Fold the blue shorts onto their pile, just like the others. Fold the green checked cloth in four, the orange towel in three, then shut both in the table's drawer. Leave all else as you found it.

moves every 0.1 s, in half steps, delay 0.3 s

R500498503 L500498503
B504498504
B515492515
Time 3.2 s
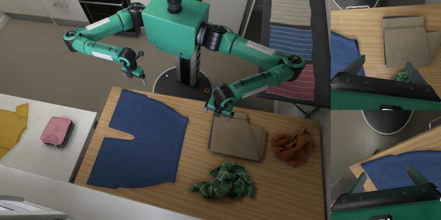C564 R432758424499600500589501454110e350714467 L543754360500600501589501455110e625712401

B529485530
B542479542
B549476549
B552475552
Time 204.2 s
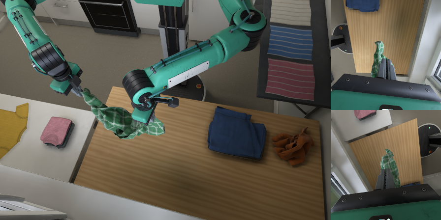C564 R398673354500600499537501593003e347621432 L472674324500600501464500407002e550623375

hold
hold
hold
hold
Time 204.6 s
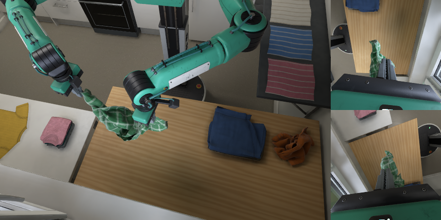C564 R399673353500600499536501593003e347621432 L472674324500600501464501407002e550623375

hold
hold
hold
hold
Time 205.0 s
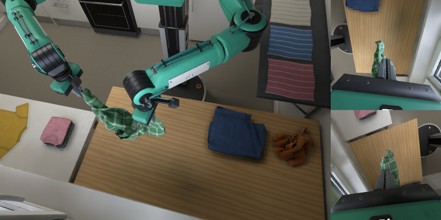C564 R399673353500600499536501593003e347621432 L472674324500600501464501407002e550623375

hold
hold
hold
hold
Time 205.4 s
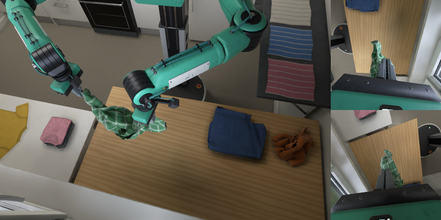C564 R399673353500600499536501593003e347621432 L472674324500600501464501407002e550623375

hold
hold
hold
hold
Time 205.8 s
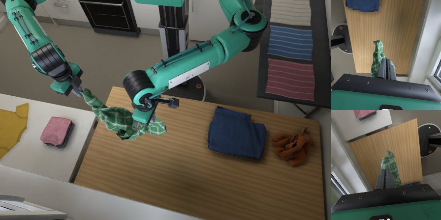C564 R399673353500600499536501593003e347621432 L472674324500600501464501407002e550623375

hold
hold
hold
hold
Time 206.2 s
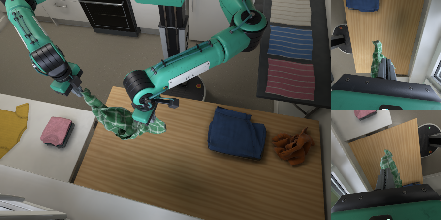C564 R399673353500600499536501593003e347621432 L472674324500600501464501407002e550623375

hold
hold
hold
hold
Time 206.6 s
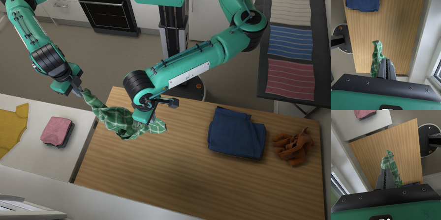C564 R399673353500600499536501593003e347621432 L472674324500600501464501407002e550623375

hold
hold
hold
hold
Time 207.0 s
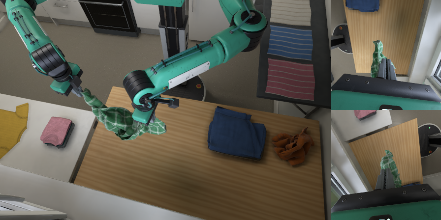C564 R399673353500600499536501593003e347621432 L472674324500600501464501407002e550623375

hold
hold
hold
hold
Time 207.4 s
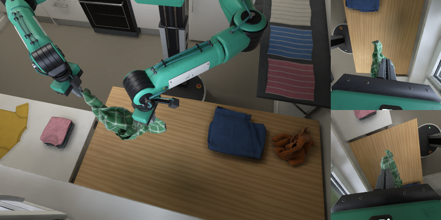C564 R399673353500600499536501593003e347621432 L472674324500600501464501407002e550623375

hold
hold
hold
hold
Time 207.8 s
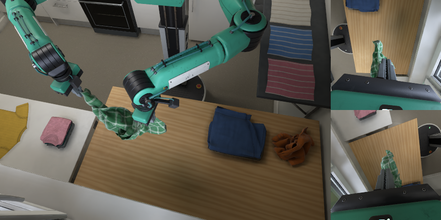C564 R399673353500600499536501593003e347621432 L472674324500600501464501407002e550623375

hold
hold
hold
R500498503 L505498504
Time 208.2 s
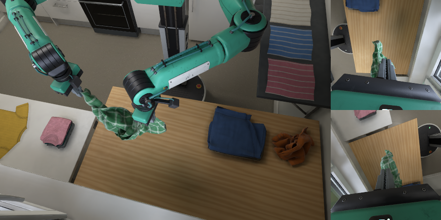C564 R399673353500600499536501593003e347621432 L472674324500600501464501407002e550623375

R495498504 L510498503
R492498506 L512498503500498500500
R492496506500498500500 L514498505
R494496505 L514498505
R494498505500498500500 L514496505500498500500
R494498505 L515496504
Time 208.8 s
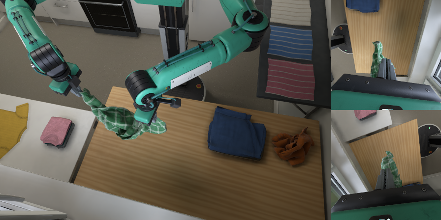C564 R398673354500600499536501593003e347621432 L474674324500600501464501407002e552623375

R492498506 L514498505
R491496504 L514498505
R491498504500498500500 L512498503500498500500
R492498506 L512498503
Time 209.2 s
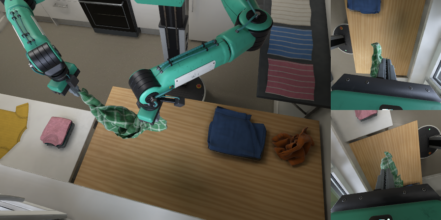C564 R396673354500600499535501594003e346621433 L476674324500600501465501406002e554623375

R494498505 L514498505500498500500
R494496505 L515498504
R494498505500498500500 L515498504500498500500
R494498505 L514498505
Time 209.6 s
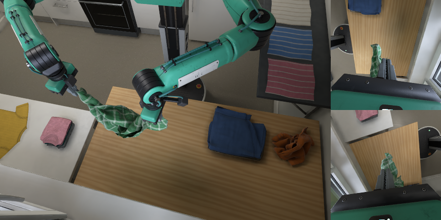C564 R394673355500600499534501594003e345621434 L479674325500600501466501406002e556623376

R491498504 L512498503500498500500
R491496504 L512498503
R492498506500498500500 L514498505500498500500
R492498506 L514498505
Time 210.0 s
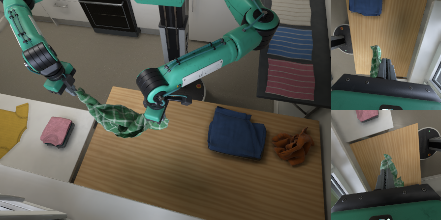C564 R392673355500600500533501594003e344621435 L481674325500600501467501406002e559623376

R492498506 L514498505
R494496505 L514498505500498500500
R494498505500498500500 L512498503
R492498503 L514498502
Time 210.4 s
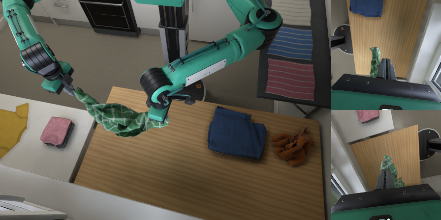C564 R390673355500600500532500595003e343622436 L484674325500600501468501405002e561624377

R491498504 L512496503500498500500
R492498506 L514496505
R492498506500498500500 L514498505
R494496505 L514498505
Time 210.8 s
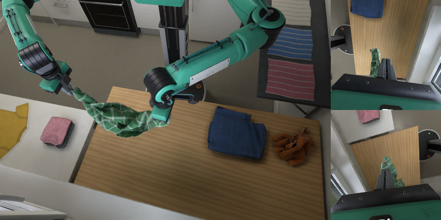C564 R388673356500600500531500595003e342622437 L486674325500600501469501405002e563624377

R494496505 L512498503500498500500
R492498506500498500500 L512498503
R491498504 L514498505500498500500
R491498504 L514498505
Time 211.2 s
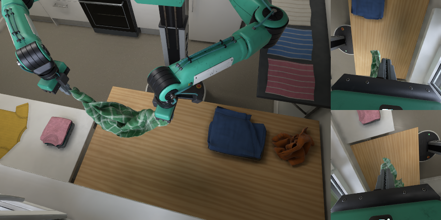C564 R386672356500600500530500595003e341622438 L489674326500600501470501405002e566624378

R494498505 L514498502500498500500
R494498505498498501500 L514498502e504494502
R494498505 L514498505498498501500
R492498506500498500500 L514496505
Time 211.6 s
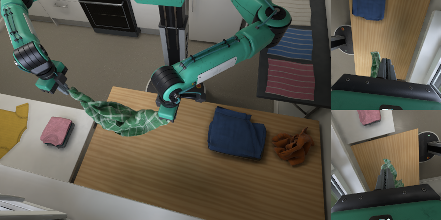C564 R384673357500600500529500596003e340622439 L491674326500600501471501404002e568624379

R492496506 L514496505500498500500
R491496504 L512496503
R491498504 L512498503500498500500
R492498506500498500500 L512498503
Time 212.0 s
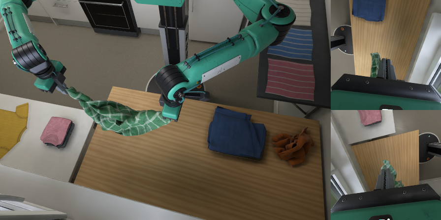C564 R383673357500600500528500596003e339622440 L494673326500600500472500404002e571623380

R492498506 L514498505500498500500
R494498505e502492499 L514498505
R494498505e504494495 L514498505500498500500
R494496505500498500500 L512498503
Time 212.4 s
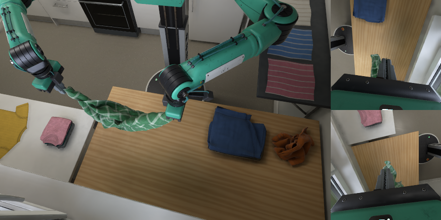C564 R381672357500600500527500596003e339622441 L496673326500600500473500404002e573623380

R492498506 L512498503500498500500
R491498504500498500500 L512498503
R491498504 L514498505500498500500
R492496506 L514498505
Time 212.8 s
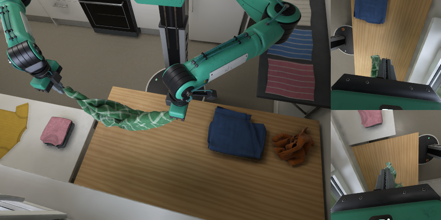C564 R379672358500600500526500597003e338621442 L499673327500600500474500403002e575624381

R492496506500498500500 L514498505500498500500
R494496505 L514498505
R494498505 L512498503499498498500
R492498506 L512498503
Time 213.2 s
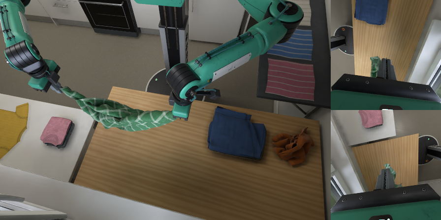C564 R377672358500600500525500597003e337621443 L501673327500600500475500403002e577624382

R491498504500498500500 L512496503500498500500
R491498504 L514496505
L511498505500498500500
hold
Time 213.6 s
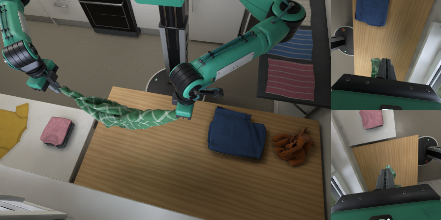C564 R375672359500600500525500597003e336621444 L504673327500600500476500403002e579624383

hold
hold
hold
hold
